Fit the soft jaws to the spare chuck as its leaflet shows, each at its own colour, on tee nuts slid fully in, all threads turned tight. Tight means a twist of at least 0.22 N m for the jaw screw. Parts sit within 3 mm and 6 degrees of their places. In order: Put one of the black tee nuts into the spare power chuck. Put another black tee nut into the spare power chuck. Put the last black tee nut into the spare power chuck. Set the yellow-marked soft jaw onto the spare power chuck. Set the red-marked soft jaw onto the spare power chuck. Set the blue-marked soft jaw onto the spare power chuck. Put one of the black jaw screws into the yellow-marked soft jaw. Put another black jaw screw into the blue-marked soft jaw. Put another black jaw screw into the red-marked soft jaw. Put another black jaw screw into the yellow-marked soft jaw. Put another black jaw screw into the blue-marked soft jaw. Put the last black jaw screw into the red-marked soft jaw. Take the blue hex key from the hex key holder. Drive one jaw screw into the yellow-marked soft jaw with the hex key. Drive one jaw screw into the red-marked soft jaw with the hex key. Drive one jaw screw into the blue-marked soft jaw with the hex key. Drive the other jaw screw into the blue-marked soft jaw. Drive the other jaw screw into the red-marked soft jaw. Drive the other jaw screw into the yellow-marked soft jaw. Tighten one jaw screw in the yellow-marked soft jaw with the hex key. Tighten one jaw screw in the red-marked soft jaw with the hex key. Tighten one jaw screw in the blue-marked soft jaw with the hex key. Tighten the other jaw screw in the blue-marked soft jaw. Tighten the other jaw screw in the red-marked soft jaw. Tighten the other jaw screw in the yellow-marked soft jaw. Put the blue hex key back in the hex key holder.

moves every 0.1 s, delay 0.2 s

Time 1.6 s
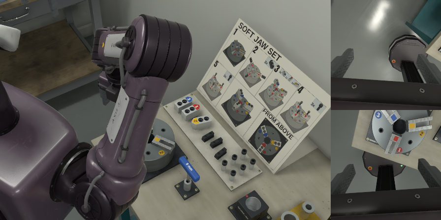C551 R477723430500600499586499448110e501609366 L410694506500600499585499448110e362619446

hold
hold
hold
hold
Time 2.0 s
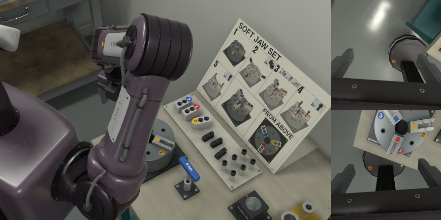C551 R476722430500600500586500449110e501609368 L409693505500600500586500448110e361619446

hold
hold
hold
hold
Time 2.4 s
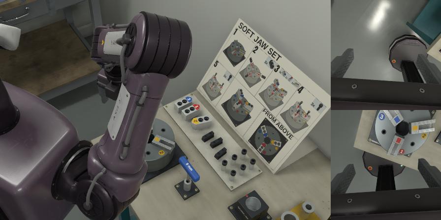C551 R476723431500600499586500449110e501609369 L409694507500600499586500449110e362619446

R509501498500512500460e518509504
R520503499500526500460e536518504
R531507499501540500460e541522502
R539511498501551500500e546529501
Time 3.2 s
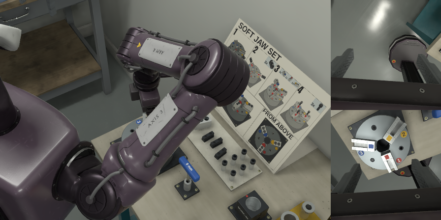C551 R496729430499600500512500401081e525623369 L410694506500600500586500449110e362619446

R541534497500555499460e527542497
R542536498500555499473e519534496
R541536498500555500500e516534496
R541535498500556500500e516537494
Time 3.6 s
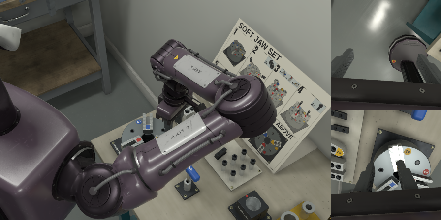C551 R514744429499600500433500426032e540642366 L409694506500600500586500449110e361619446

R541531497500556499500
R541527497500556499500
R540521498501556499500
R539516498501554499500
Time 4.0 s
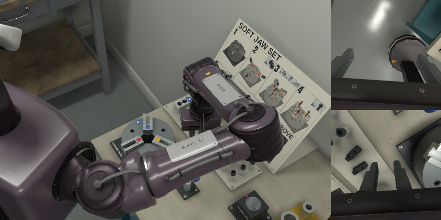C551 R533759429499600499400499504027e547657363 L410694506500600500586500449110e361619446

R532510498500543500500
R522505499500531500500e500506503
R511502499501516499500
hold
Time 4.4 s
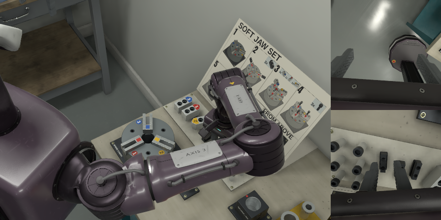C551 R549766428499600500429500570027e550665360 L410694506500600500586500449110e361619446

R499499499500500500500
R499499499500500500500
R499500500
R499506501
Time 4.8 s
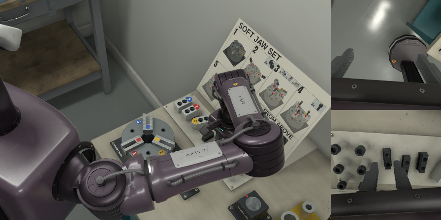C551 R551766428500600500435500576027e550665360 L409694506500600500586500449110e361619446

R498512502500499500500
R498513501
R499511499
R500507499
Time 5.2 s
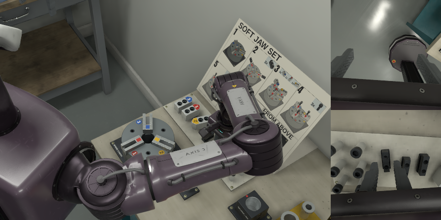C551 R550770429500600500435500576027e550667361 L410694506500600500586500449110e361619446

R500503499
hold
hold
R499499499500500500474
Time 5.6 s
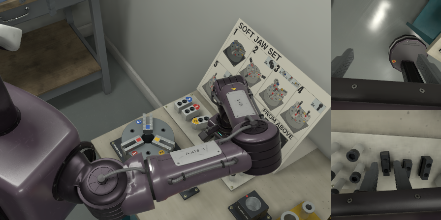C551 R551773429500600500435500576027e549668362 L410694506500600500586500449110e361619446

hold
hold
hold
hold
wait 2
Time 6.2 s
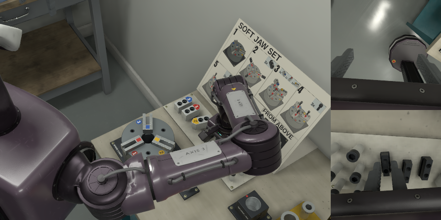C551 R550773429500600500435500576012e549668362 L409694506500600500586500449110e361619446

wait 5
R499499498
hold
hold
hold
R499491499
R498482499500501500500
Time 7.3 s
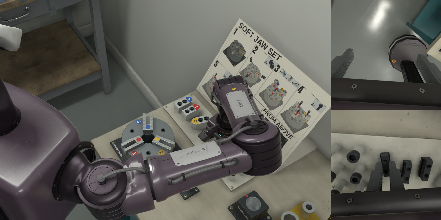C551 R550772428500600500435500576011e549668362 L409694506500600500586500449110e361619446

R493472497500507500500
R491474496500509500500
R495486498
hold
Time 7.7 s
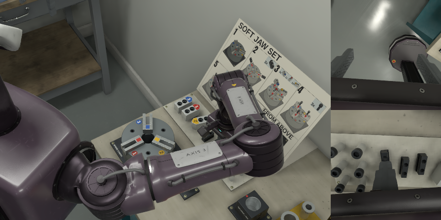C551 R549765428500600500438500579000e550666360 L410694506500600500586500449110e361619446

hold
R502503500500498500526
R504505500500495500500
R505507500500494500500
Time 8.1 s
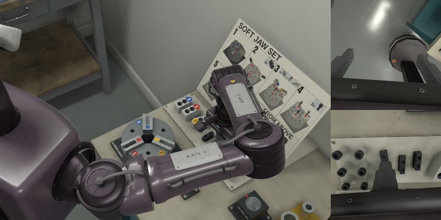C551 R548762428500600500441500581000e550665359 L409694506500600500586500449110e361619446

R505508501500495500500
R503505500500497500500
R501501499
hold
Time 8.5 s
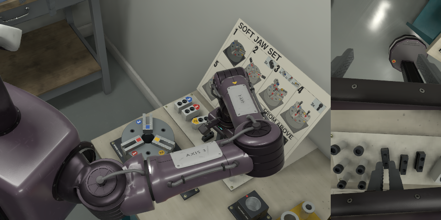C551 R550765429500600500435500576017e550666360 L409694506500600500586500449110e361619446

hold
hold
hold
R499507499
R499514499500500499500
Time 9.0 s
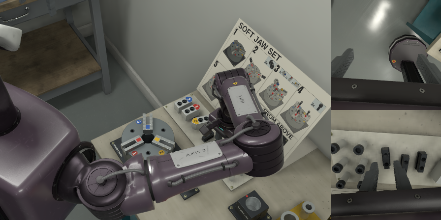C551 R551766429500600500435500576026e550666360 L409694506500600500586500449110e361619446

R499514499
R499511500
R500507499
R500504499
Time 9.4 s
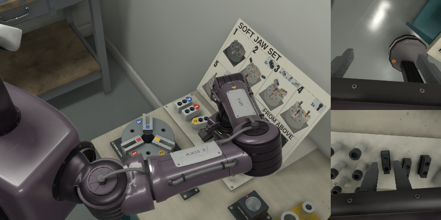C551 R551771429500600500435500576026e550668362 L410694506500600500586500449110e361619446

hold
hold
R499499499500500500474
hold
hold
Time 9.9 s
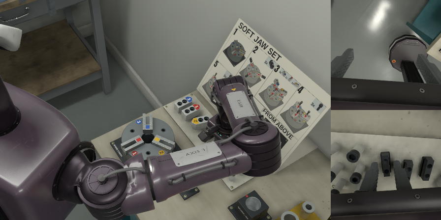C551 R551773429500600500435500576026e550669362 L409694506500600500586500449110e361619446

hold
hold
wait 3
R499493499
R498485499500501500500
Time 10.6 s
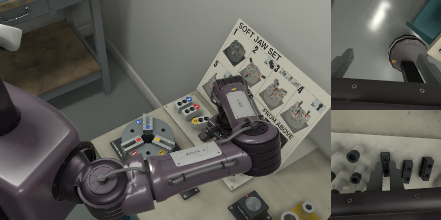C551 R551773429500600500435500576011e549669362 L410694506500600500586500449110e361619446

R493477497500506500500
R485472494500515500500
R472471490500530500500
R460474487500543500500e501494492
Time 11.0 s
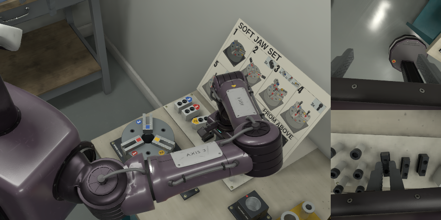C551 R549767428500600500438500578011e550667360 L410694506500600500586500449110e361619446

R455482485500548500500e500498497
R454490485500550501500e500502500
R460496487500545501500e499500504
R467499489500536500500e496490510
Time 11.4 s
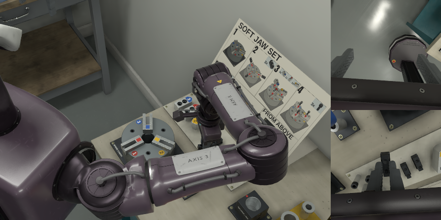C551 R534756423501600501492500600011e551665355 L409694506500600500586500449110e361619446

R478500492499524500500e497486508
R490499496e498492505
R498500498500502501500e499498502
hold
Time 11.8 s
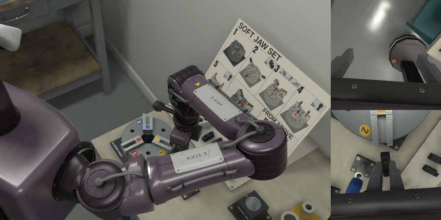C551 R519756419501600500545500589011e550662357 L409694506500600500586500449110e361619446

R501499499
hold
R499499500
R496499501
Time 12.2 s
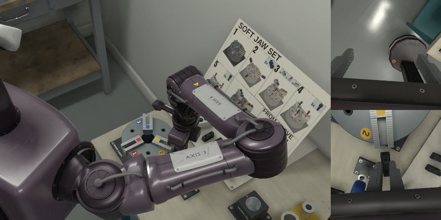C551 R519756419500600500547500588011e550661357 L410694506500600500586500449110e361619446

R493499502
R491499503
R490499504
R488499505
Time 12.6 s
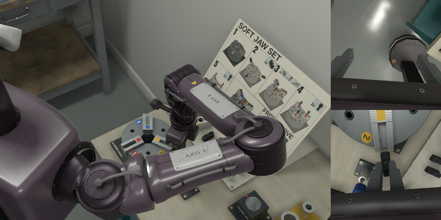C551 R517756420500600500547500588011e549661358 L409694506500600500586500449110e361619446

R485499507
R485499507
R485499506
R488499505
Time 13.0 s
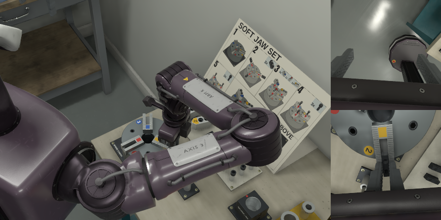C551 R512756423500600500547500588011e548661363 L410694506500600500586500449110e361619446

R491499504
R494499502
R497499500
hold
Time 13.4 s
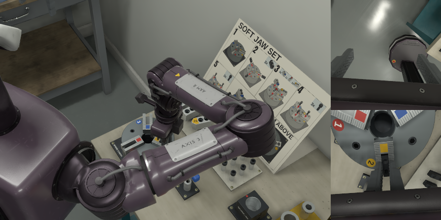C551 R507756425500600500547500588011e546661368 L409694506500600500586500449110e361619446

hold
hold
R498499499500500500515
hold
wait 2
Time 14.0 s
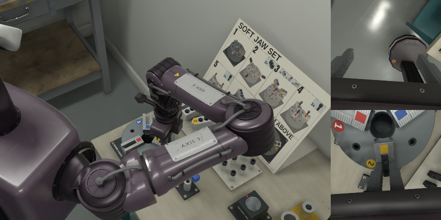C551 R507756425501600500547500588011e546661369 L410694506500600500586500449110e361619446

R499499499
hold
hold
hold
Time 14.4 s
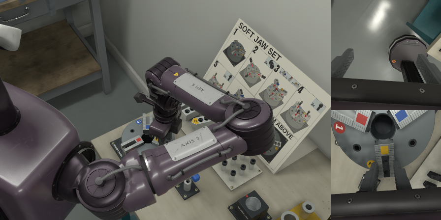C551 R506756426500600500547500588026e546661369 L409694506500600500586500449110e361619446

hold
hold
hold
R501500498
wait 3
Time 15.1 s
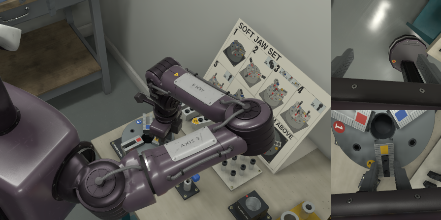C551 R507756425500600500547500588026e546661369 L409694506500600500586500449110e361619446

R499493499e497490502
R500487499e496482500
R502489500500499500500e497488500
R506496501500495500500e499497500
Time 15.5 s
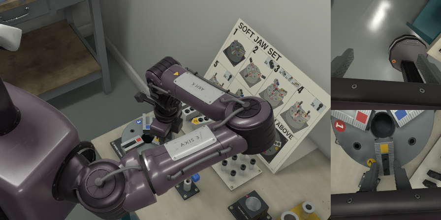C551 R507754425500600500547500588026e546659369 L410694506500600500586500449110e361619446

R520499506500485500500e501498497
R535500511500475500500e501496495
R549502514500465500500e500496496
R557505517500459500500
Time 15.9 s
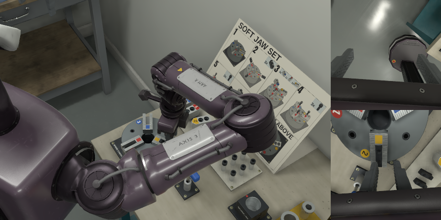C551 R513752428500600500531500595026e545656368 L409694506500600500586500449110e361619446

R557515518500458500500
R554526517501460500500
R542528512501468500500e499519515
R527523508500479499500e501523510
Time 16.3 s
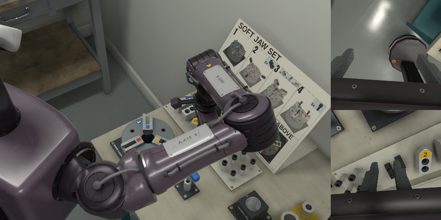C551 R538757436500600499472500596026e545655368 L409694506500600500586500449110e361620446

R513513503500489499500e500517508
R503504500
R499500499501499500500
hold
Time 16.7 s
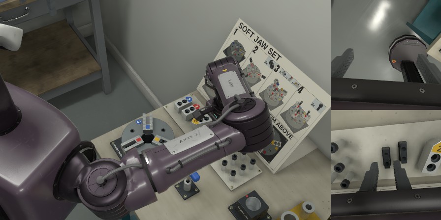C551 R548766439500600499447501585026e545663372 L410694506500600500586500449110e361620446

hold
hold
hold
R499499499
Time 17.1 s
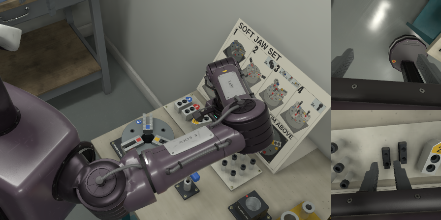C551 R548766439500600500446500584026e545663371 L409694506500600500586500449110e361619446

hold
R499499500
R499499500
R499499499
hold
R500502499
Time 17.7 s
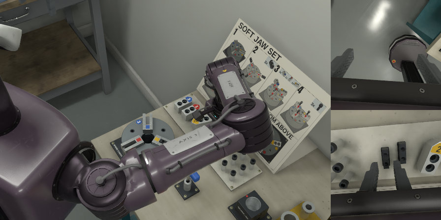C551 R548766439500600500446500584026e545663372 L409694506500600500586500449110e361619446

R500509498500501500500
R499514498
R499514499
R500510499e499512505
R500506499e501511501
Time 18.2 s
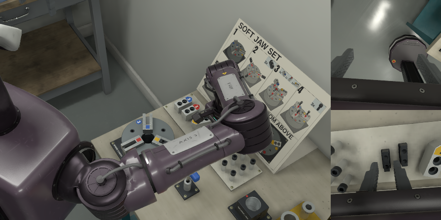C551 R548769439500600500447500585026e545665372 L409694506500600500586500449110e361619446

R499503499
hold
hold
R500499499500500500474
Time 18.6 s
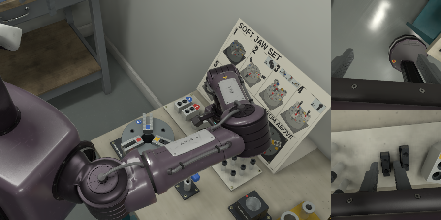C551 R548773439500600500447500585026e546669373 L409694506500600500586500449110e361619446

hold
hold
hold
hold
hold
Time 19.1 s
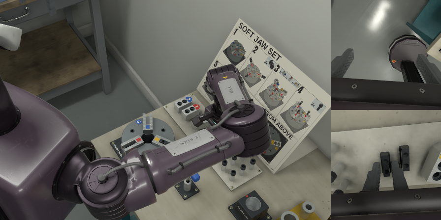C551 R548773439500600500447500585012e546669373 L409694506500600500586500449110e361619446

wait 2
R499491499
R499483499
R499474499
R496468500500504500500
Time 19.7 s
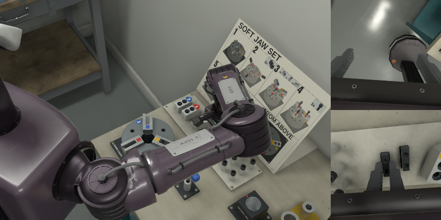C551 R548772439500600500447500585011e546668372 L410694506500600500586500449110e361619446

R482464506500519500500
R466465512500535500500
R455468517500545500500
R451472519500551500500e487495524
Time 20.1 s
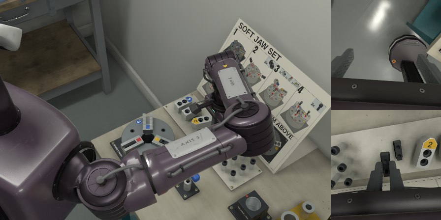C551 R545758440500600500459500591011e546663370 L410694506500600500586500449110e361619446

R449483520499554500500
R449492520500555500500
R451498518500553500500e480507531
R453499517500551501500e477500530
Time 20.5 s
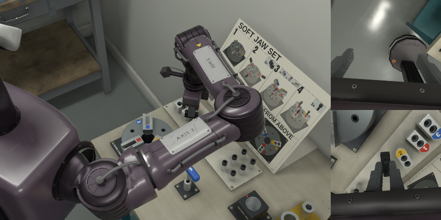C551 R524747449500600500532500595011e541661379 L409694506500600500586500449110e361619446

R454499517501550500500e474494529
R454499518501550500500e469486528
R463504513500540500500e471486523
R480512507500523500500e481493514
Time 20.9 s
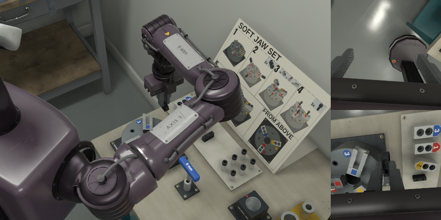C551 R502747458500600500590500543011e531661392 L409694506500600500586500449110e361619446

R493518502501510501500e491502508
R500520499e497509505
R502515498
R501506498
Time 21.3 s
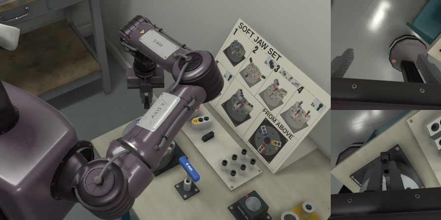C551 R491752462500600499600500504011e523658399 L409694506500600500586500449110e361619446

hold
hold
hold
hold
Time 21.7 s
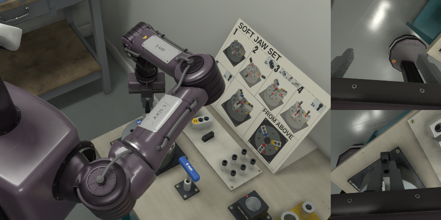C551 R492756462500600500600500503011e523660400 L409694506500600500586500449110e361619446

hold
R502499498
R502499497
hold
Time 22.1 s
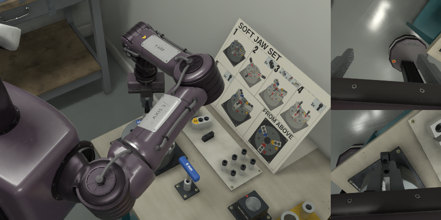C551 R492756462500600500600500504011e523660400 L409694506500600500586500449110e361619446

hold
R500499499
R500499498
R500499495
R500499492
